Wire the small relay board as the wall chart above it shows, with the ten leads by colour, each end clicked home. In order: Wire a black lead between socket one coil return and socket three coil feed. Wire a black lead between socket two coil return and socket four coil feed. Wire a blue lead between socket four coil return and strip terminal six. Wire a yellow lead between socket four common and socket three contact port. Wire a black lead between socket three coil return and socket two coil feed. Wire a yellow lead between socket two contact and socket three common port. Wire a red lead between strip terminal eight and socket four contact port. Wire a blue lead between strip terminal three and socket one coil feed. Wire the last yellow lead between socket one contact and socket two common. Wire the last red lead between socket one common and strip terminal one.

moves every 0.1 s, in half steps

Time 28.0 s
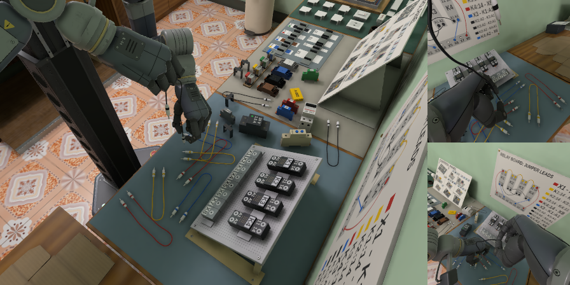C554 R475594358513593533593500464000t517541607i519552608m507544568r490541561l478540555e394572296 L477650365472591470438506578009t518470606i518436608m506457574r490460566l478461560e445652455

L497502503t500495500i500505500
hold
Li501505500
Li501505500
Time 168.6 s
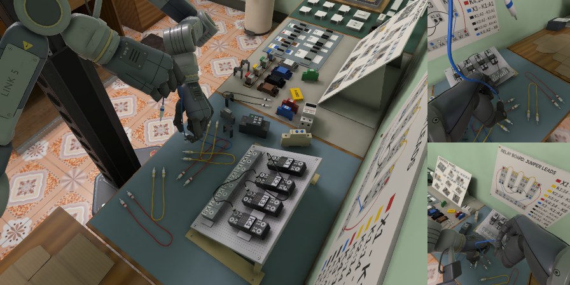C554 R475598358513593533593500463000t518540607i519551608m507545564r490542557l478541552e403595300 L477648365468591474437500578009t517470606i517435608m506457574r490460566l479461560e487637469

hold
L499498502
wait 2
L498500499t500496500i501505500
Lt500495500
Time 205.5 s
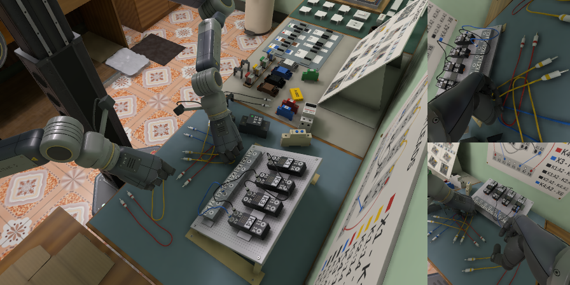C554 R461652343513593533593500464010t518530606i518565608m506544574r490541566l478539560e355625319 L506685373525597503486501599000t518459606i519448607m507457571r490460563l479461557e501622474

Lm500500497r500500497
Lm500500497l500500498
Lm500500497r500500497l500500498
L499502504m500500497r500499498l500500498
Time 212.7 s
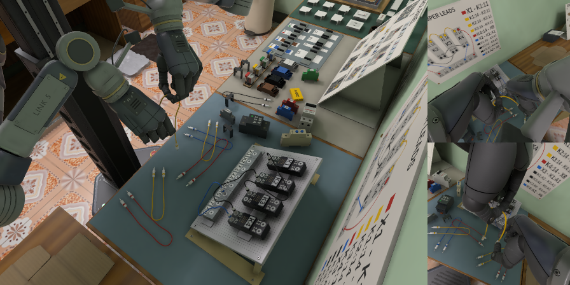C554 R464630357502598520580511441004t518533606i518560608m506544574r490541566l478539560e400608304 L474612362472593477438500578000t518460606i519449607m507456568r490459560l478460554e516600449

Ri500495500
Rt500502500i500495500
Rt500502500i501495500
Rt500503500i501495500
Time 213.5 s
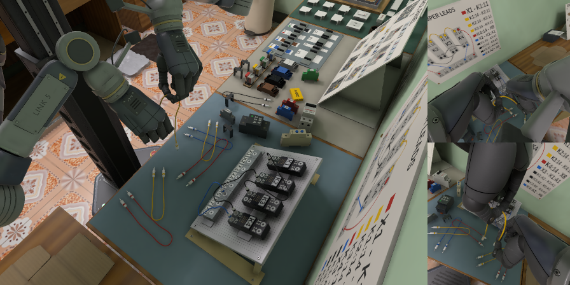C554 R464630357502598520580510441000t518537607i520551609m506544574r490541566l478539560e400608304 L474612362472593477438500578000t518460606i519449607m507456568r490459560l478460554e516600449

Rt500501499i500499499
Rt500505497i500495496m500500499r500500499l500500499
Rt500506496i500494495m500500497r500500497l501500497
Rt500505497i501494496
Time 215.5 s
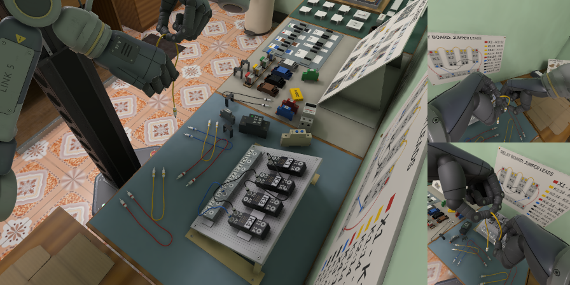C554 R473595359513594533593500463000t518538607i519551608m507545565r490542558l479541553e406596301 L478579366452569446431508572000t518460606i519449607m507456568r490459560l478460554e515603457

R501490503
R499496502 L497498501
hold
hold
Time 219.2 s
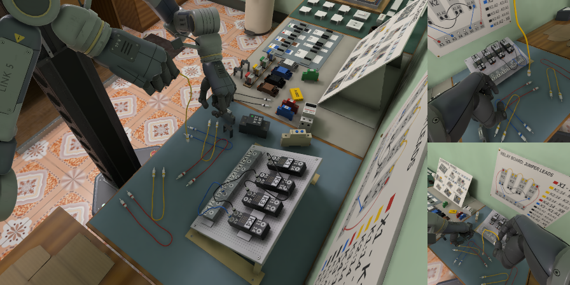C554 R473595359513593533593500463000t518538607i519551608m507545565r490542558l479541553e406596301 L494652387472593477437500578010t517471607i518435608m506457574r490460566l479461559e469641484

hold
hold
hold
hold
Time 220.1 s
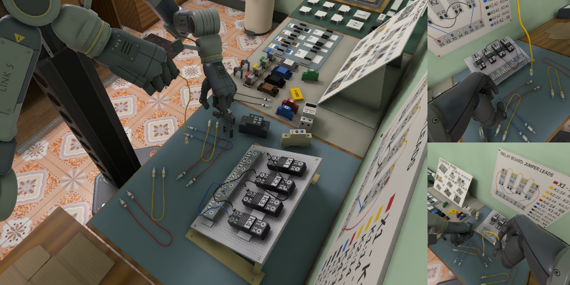C554 R473595359513593533593500463000t518538607i519551608m507545565r490542558l479541553e406596301 L494652388473594478437500578010t517471607i518435608m506457574r490460566l479461559e468641485

hold
hold
hold
hold
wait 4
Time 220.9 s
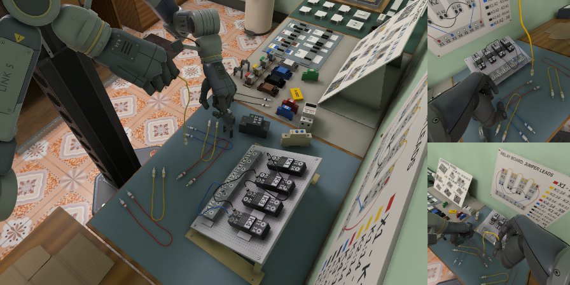C554 R473595359513593533593500463000t518538607i519551608m507545565r490542558l479541553e406596301 L494652388473594477437500578010t517471607i518435608m506457574r490460566l479461559e468641485

hold
L486496480499500502500
L473494456499500504500
L460492434500500506500
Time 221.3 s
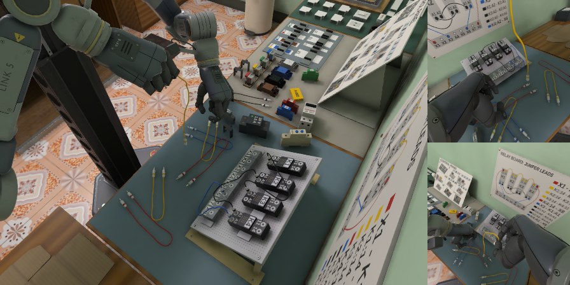C554 R473595359513593533593500463000t518538607i519551608m507545565r490542558l479541553e406596301 L491651381471593477437499578010t517471607i518435608m506457574r490460566l479461559e470642481

L455490424500500506500
L458490429498500506500
L465492445498500506500e537492456
L469494463
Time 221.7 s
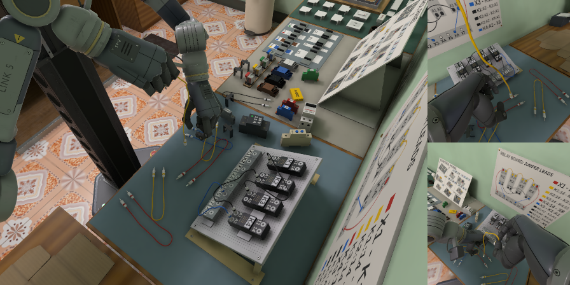C554 R473595359513593533593500463000t518538607i519551608m507545565r490542558l479541553e406596301 L482650367466591477437496578010t517471607i518435608m506457574r490460566l479461559e479642469

L474496478
L476496483
L478496484
L484498490
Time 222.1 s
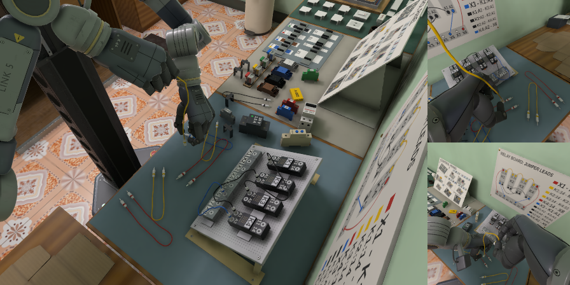C554 R473595359513593533593500463000t518538607i519551608m507545565r490542558l479541553e406596301 L478649363466591477437497578010t517471607i518435608m506457574r490460566l479461559e481641464

hold
hold
hold
L495498502
L494498500
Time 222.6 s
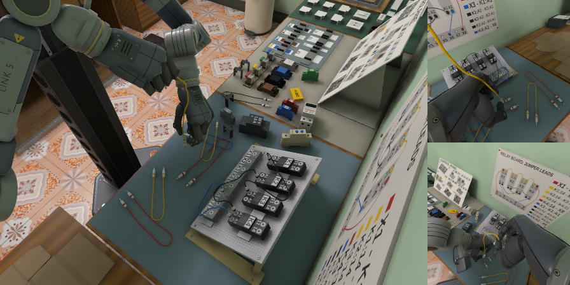C554 R473595359513593534593500463000t518538607i519551608m507545565r490542558l479541553e406596301 L477649363466591477437497578010t517471607i518435608m506457574r490460566l479461559e481642463

hold
L497500501
hold
hold
hold
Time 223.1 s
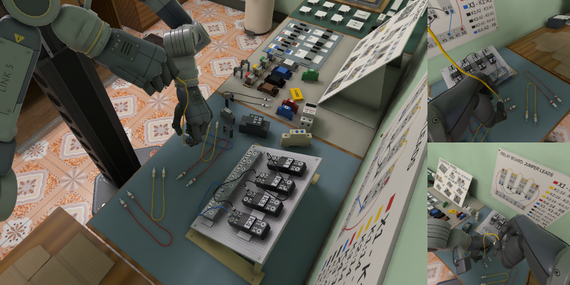C554 R473595359513593534593500463000t518538607i519551608m507545565r490542558l479541553e406596301 L477649363466591477437497578010t517471607i518435608m506457574r490460566l479461559e481642463

L496500501t500495500i500504500
Li500505500
Li501505500
Li501505500
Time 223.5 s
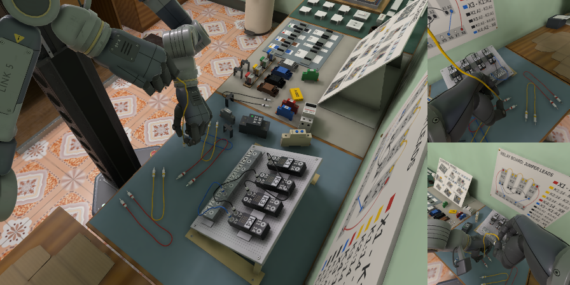C554 R473595359513593534593500463000t518538607i519551608m507545565r490542558l479541553e406596301 L476649363466591477437497578003t517466607i518440608m507457574r490460566l479461559e481642463

Lt500499500i501505500
Lt500499500i500505500
Lt500498500i500505500
Lt500497500i500505500
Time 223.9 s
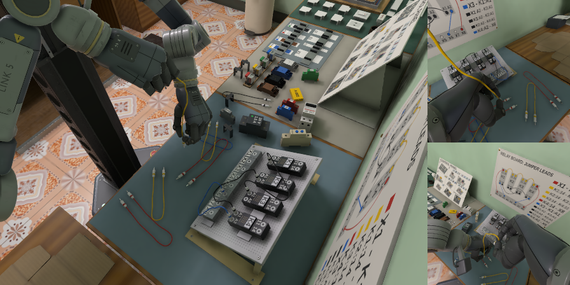C554 R473595359513593534593500463000t518538607i519551608m507545565r490542558l479541553e406596301 L476649363466591477437497578000t517465607i519446608m507457574r490460566l479461559e481642463

Lt500496499i501505499
Li501505498
Lt500496499i501505498
Lt500496500
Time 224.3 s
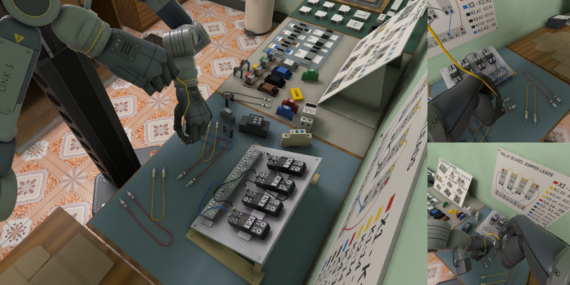C554 R473595359513593534593500463000t518538607i519551608m507545565r490542558l479541553e406596301 L476649363466591477437497578000t518462607i519449608m507457574r490460566l479461559e481642463

Lt500500499i500501499
Lt500496497i501505497m500499499r500500499l500499499
Lt501492495i502509494m500500497r500500497l501499498
Lt501489494i502510493l501499497
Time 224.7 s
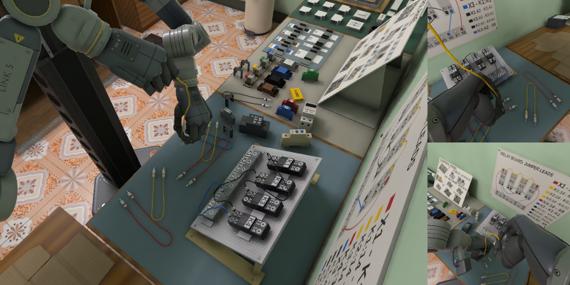C554 R473595359513593534593500463000t518538607i519551608m507545565r490542558l479541553e406596301 L476649363466591477437497578000t518462606i519450608m507457572r490460565l479461558e481642463

Lm500500497r500500497
Lt501490495i502509494m500500497r500500497l501500498
Lm500500497r500500497l500500498
Lm500500497r500500497l500500498
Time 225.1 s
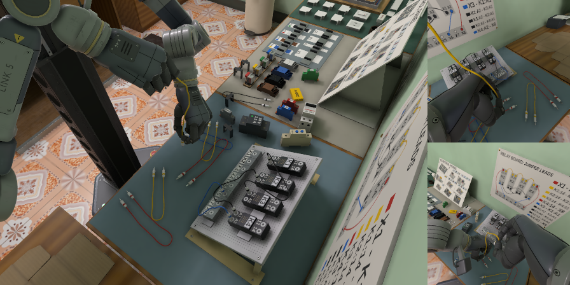C554 R473595359513593534593500463000t518538607i519551608m507545565r490542558l479541553e406596301 L476649363466591477437497578000t518462606i519450608m507457569r490460561l479460555e481642463

Lm500500497r500500497l500500498
Lm500500497l500499498
Lm500500497r500499497l500499498
R498502499 L501498498m500500497l500499498
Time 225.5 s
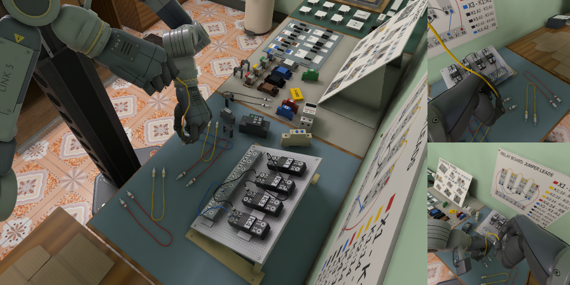C554 R473595359513593534593500463000t518538607i519551608m507545565r490542558l479541553e406596301 L476649362466591477437497578000t518462606i519450607m507457565r490459558l479459553e481642463

R502512484499500497500 L513490488497500497500m500499498
R509526463498498493500 L526480475496500492500m500499498r500499499l500499499
R514536439500496489500 L542470460493500489500
R515544423500496487500 L551462448492498487500m500499499e553464464
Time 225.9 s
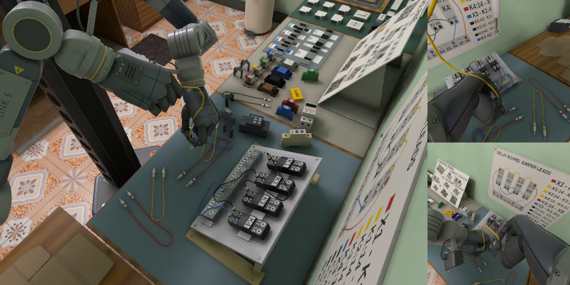C554 R476601349518593534594495465000t518538607i519551608m507545565r490542558l479541553e398604302 L484644356472592473437503578000t518462606i519450607m507455563r490458557l478458551e487639459

R518548415500496487500 L557456442490498486500r499499499e555460460
R519550413498496487500m500499501e435562526 L560456441488498485500e547460459
R519552413498496487500r499500501l500500501e445554529 L562456441488498485500
R521552414499496485500m500499502e456550533 L561456443489498483500
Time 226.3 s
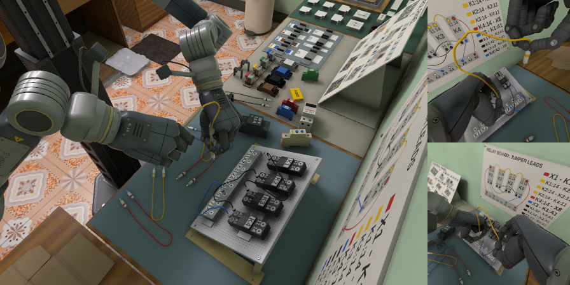C554 R481612330525590534594486468000t518538607i519551608m507544566r490542559l479541553e384618307 L498635342482593467437516576000t518462606i519450607m507455563r490458556l478458551e498629450

R521552414499496485500r500500502l500500502e468542531 L562458441489500483500
R519552413497496486500m500500502 L562464441489500483500
R519552413497498486500l501499501 L562486441487498483500
R521554414499498485500r500499501 L563512442487498483500
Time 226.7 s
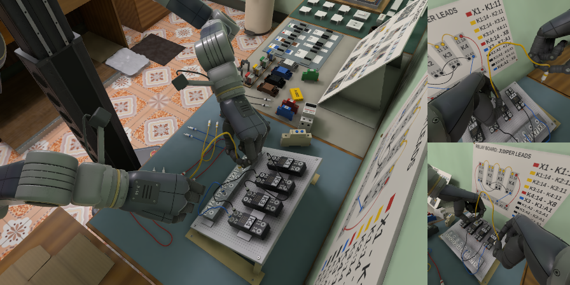C554 R486624310534587535592475471000t518538607i519551608m507544568r490542560l479540555e379626313 L512630328494591459440529574000t518462606i519450608m507455563r490458556l478458551e503623442

R523558419499496485500m500500501 L558538451489498483500
R525562424498496487500 L550554461488498485500e489512490
R526566433498496487500 L538558471491498488500
R524568445498496489500 L528548480495498492500
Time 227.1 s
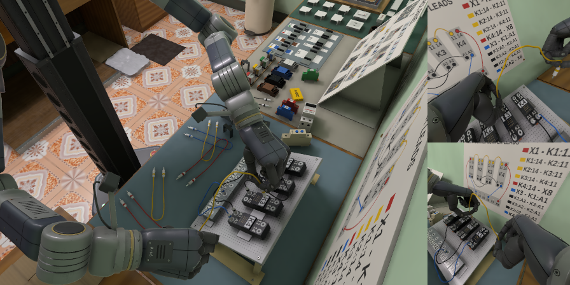C554 R492638294541583536591466474000t518538607i519551608m507544568r490541561l479540555e382629316 L523640319503589454443539572000t518462606i519450608m507455563r490458556l478458551e501624439

R519558464496498492500 L517540487
R515542482 L511532493498500499500
R508522495 L506518500
L501506503
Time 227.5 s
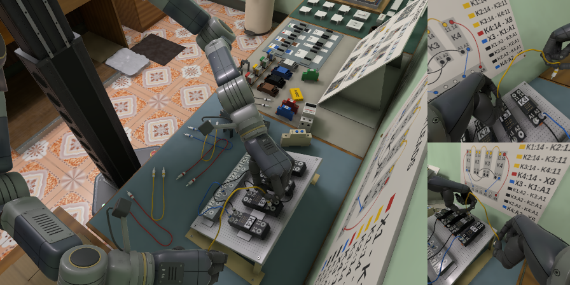C554 R495646290543583535590464475000t518538607i519551608m507544568r490541561l479540555e386631317 L525646317504588453443541571000t518462606i519450608m507455563r490458556l478458551e499625438

Rm500500499r500501499l500501499
Rm500501498r500501498
Rl500501498
Rm500501498r500501498
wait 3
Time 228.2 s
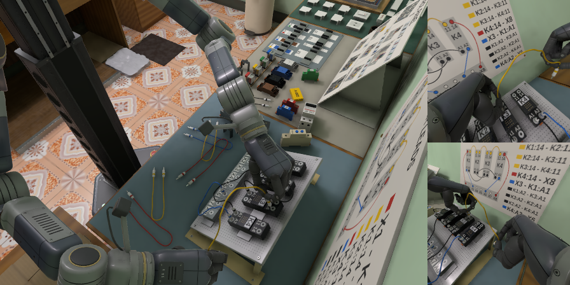C554 R495646290543583535590464475000t518538607i519551608m507545565r490542558l478541553e386631317 L525646318504588453443541571000t518462606i519450608m507455563r490458556l478458551e499626438

L502496501
L504494499
hold
hold
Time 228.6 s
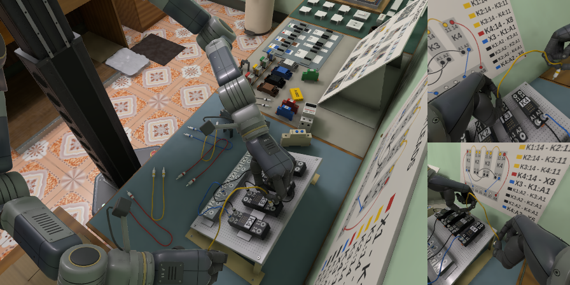C554 R495646290543583535590464475000t518538607i519551608m507545565r490542558l478541553e386631317 L526645317504588453443541571000t518462606i519450608m507455563r490458556l478458551e500625438

hold
L499500504496500494500
L499504504493500489500
L499506502495500492500
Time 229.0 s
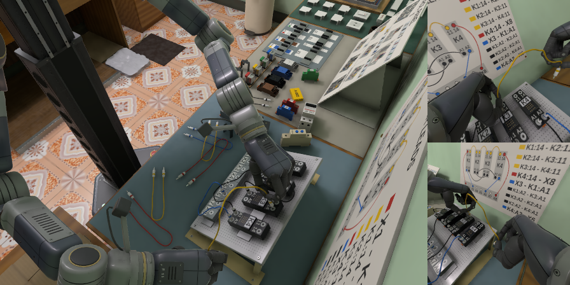C554 R495646290543583535590464475000t518538607i519551608m507545565r490542558l478541553e386631317 L526646317508587451445545570000t518462606i519450608m507455563r490458556l478458551e498627438

L501506503
L502508501
R501498503 L502510501
hold
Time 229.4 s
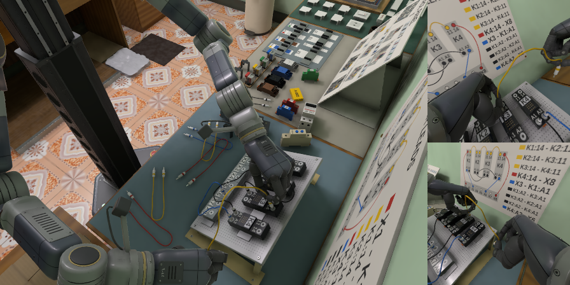C554 R495646290543583535590464475000t518538607i519551608m507545565r490542558l478541553e386631317 L526647317509586450445546570000t518462606i519450607m507455563r490458556l478458551e498628438

L501506503
hold
hold
L504510501t501488494i502511493
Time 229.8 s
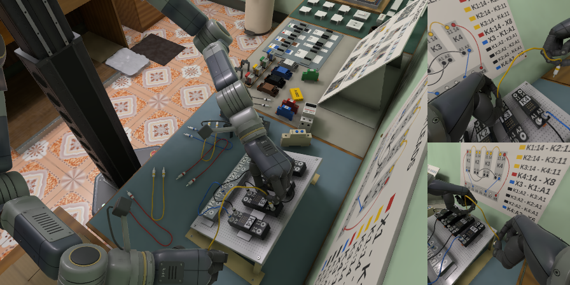C554 R495646290543583535590464475000t518538607i519551608m507545565r490542558l478541553e386630317 L526647317509586450445546570000t518462606i519450607m507455563r490458556l478458551e497628439

L504516501t502484491i503515490
L504518501t502483490i503515489
L506520500
L506522500
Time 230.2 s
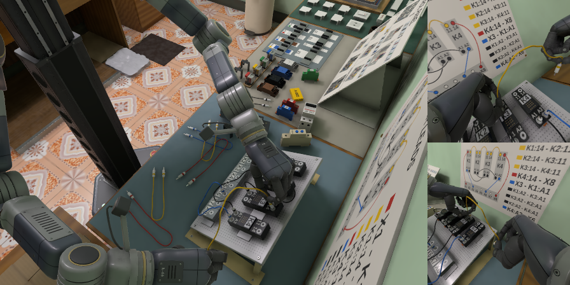C554 R495646290543583535590464475000t518538607i519551608m507545565r490542558l478541553e386630317 L527649317509586449446547570000t518461605i520450607m507455563r490458556l478458551e497628438

L506524500
L506528500t502485492i503514491
L509532499t501488495i502511494m500500501
L509534499t500491497i501509496m500501502r500500501l501500501
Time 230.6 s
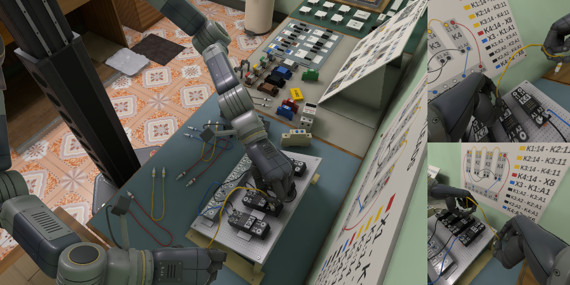C554 R494646290543583535590464475000t518538607i519551608m507545565r490542558l478541553e386630317 L527649317509585448446548569000t518461605i520449606m507455563r490458556l478458551e497628438

L511538500t500494499i501506499m500501503r500500502l501501502
L509536499t500495499m500501504r500501503l501501503
L511540500t500496499i500505499r500501503e499500496
L513546498t500495499m500500503l500501502e499498496
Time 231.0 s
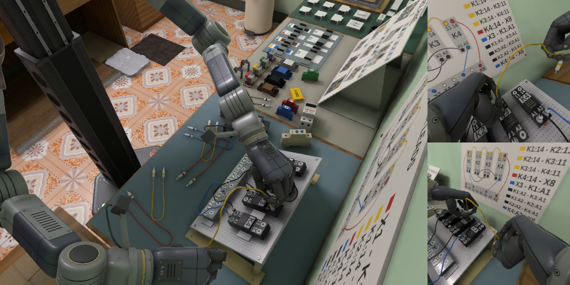C554 R494646290543583535590464475000t518538607i519551608m507545565r490542558l478541553e386630317 L527651316509585448446548569000t518462604i520450605m507456567r490459560l479459554e497628438

L513550498t500496500i500504500r500500502
L515554499m500500502l500501502
L516556497r500500502
L518556498
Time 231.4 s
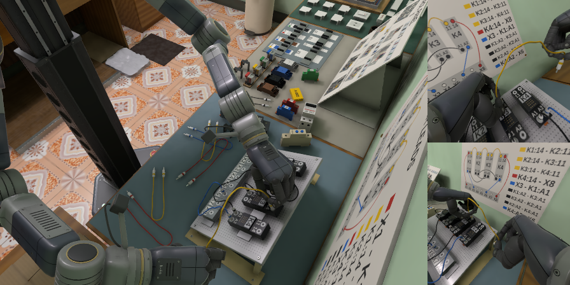C554 R494645291543583535590464475000t518538607i519551608m507545565r490542558l478541553e386630317 L528651316509584447447549569000t518462603i520449603m507456569r490459562l478460556e497628438

Lt500496502m500500501
L516556497
L513556494
L511556498
L513556500
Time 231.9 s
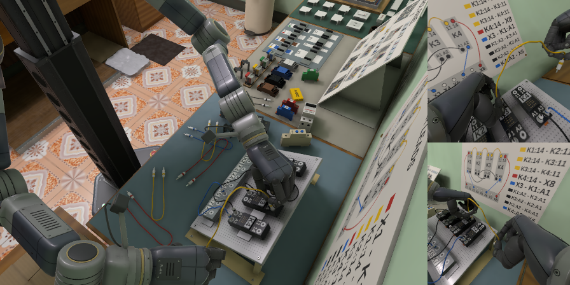C554 R494645291543583535590464475000t518538607i519551608m507545565r490542558l478541553e386630317 L528651316509584447447549569000t518462603i520449603m507456570r490459562l478460556e497628438

L511550500
L508540501
L507532498
L505524498
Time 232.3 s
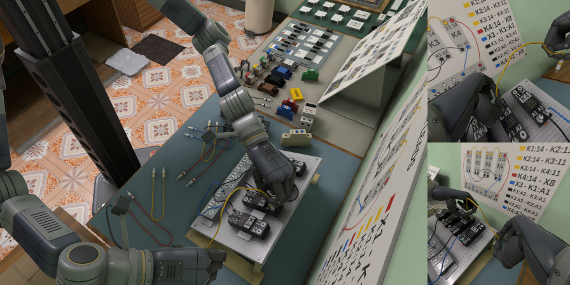C554 R495646290543583535590464475000t518538607i519551608m507545565r490542558l478541553e386630317 L528651316509585448446548569000t518462604i520450604m507456570r490459562l478460556e497628438

L503518497
L503512499
R500500500 L501510498
hold
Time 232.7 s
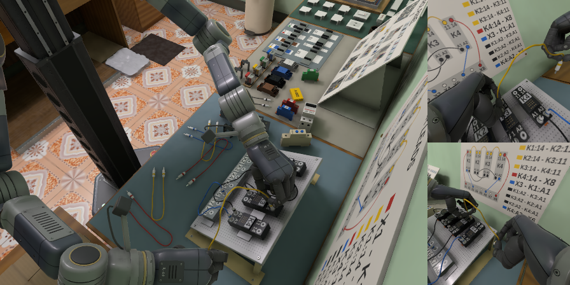C554 R495646290543583535590464475000t518538607i519551608m507545565r490542558l478541553e386630317 L528650316509586449445547570000t518463605i520451606m507456570r490459562l478460556e497628438

hold
hold
L500504500
L497494503
L499494504t500498500i499499500m500500501r500501501l501500501
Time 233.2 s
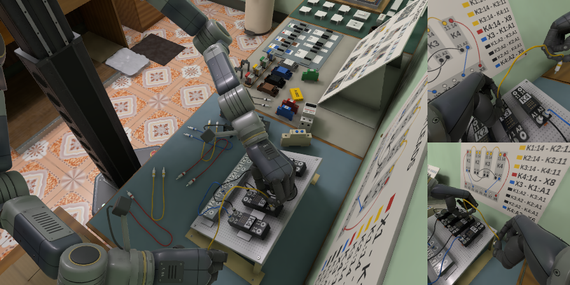C554 R495646290543583535590464475000t518538607i519551608m507545565r490542558l478541553e386630317 L527650317509586450445546570000t518463606i520450606m507456570r490459562l478460556e497628438

Lt500503500i498492501m499500503r500500502l501500502
L499500502t500507501i498487501m499500504r500500502l501501502
Lt500508501i498487501r500500502l500500502
Lt500507501i499492501r500500502l500500502
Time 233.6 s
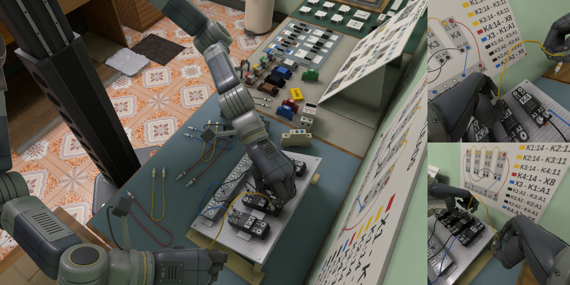C554 R495646290543583535590464475000t518538607i519551608m507545565r490542558l478541553e386630317 L527649316509586450445546570005t518468606i518439608m506456574r490459564l479461558e497628438

Lt500502500
Lr500501501
R498496506 L500496506t500501500
R502476518495504502500e492494493 L508488518t500501500
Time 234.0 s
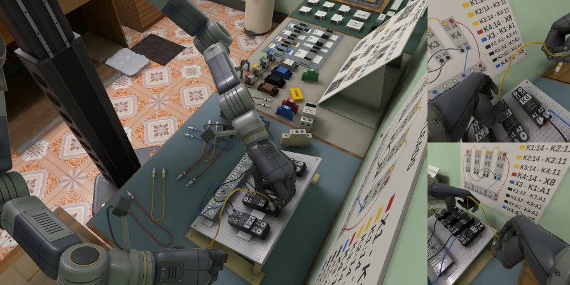C554 R495646290543583535590464475000t518538607i519551608m507545565r490542558l478541553e386630318 L528649317509586450445546570009t518470606i518436608m506456574r490460566l479461560e497628438

R507456534490508505500e489490490 L516476531
R515438552485512505500 L519464541503498492500
R527430565483514507500 L518456545504498482500e513492528
R546446572481516510500 L518454549507496475500e513492530
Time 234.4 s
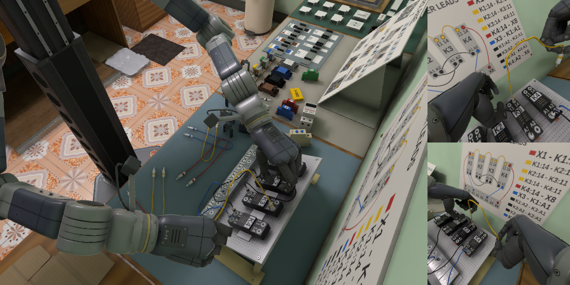C554 R498634299542588523589465471000t518538607i519551608m507545565r490542558l478541553e384628315 L531642324515586452447548570010t518471606i518436608m506456574r490460566l479461560e500627444

R563472572481516510500 L525458554511496470500
R573508556480516508500m500499501r500499501l500500501 L539476557512496466500
R571538534480516508500 L550494556512496466500
R552552515485512505500 L553504553510494467500
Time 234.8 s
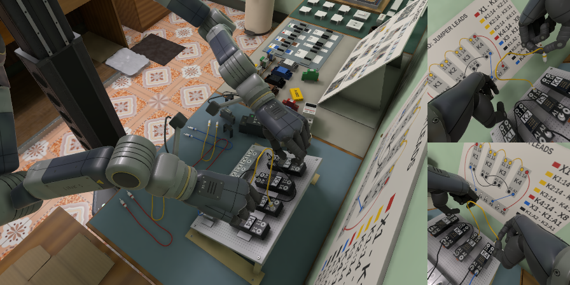C554 R513635310537593505588467466000t518538607i519551608m507544566r490542559l478541553e397625314 L541637336537584460457553573010t518471606i518436608m506456574r490460566l479461560e501627452

R533550501490508503500m500500501 L551508548508496471500
R519544494r500500501l501499501 L538508537508498477500
R512534491498502499500m500500501 L527504525505498485500e501498515
R505520493 L512502513503498492500e502498507
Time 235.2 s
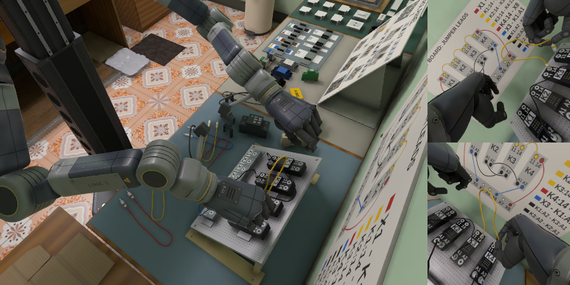C554 R519644309536593500587467464000t518538607i519551608m507544567r490541560l479540554e401627317 L550638345552578465465556575010t518471606i518436608m506456574r490460566l479461560e499628458

Le502498501
Rm499500501
hold
hold
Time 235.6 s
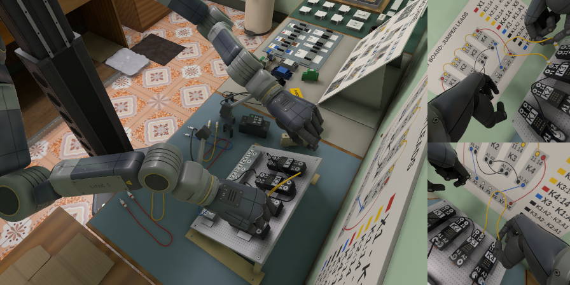C554 R519645309536593500587466464000t518538607i519551608m506544568r490541560l479540555e401627318 L551638345553578466465556575010t518471606i518436608m506456574r490460566l479461560e499628458

hold
hold
hold
hold
hold
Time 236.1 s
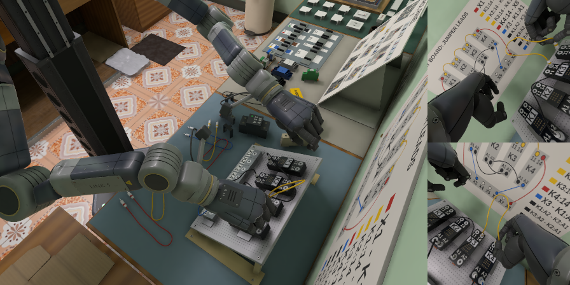C554 R519645309536593500587466464000t518538607i519551608m506544568r490541560l479540555e401627318 L551638345553578466465556575010t518471606i518436608m506456574r490460566l479461560e499628458

R497504497
R498508493
hold
hold
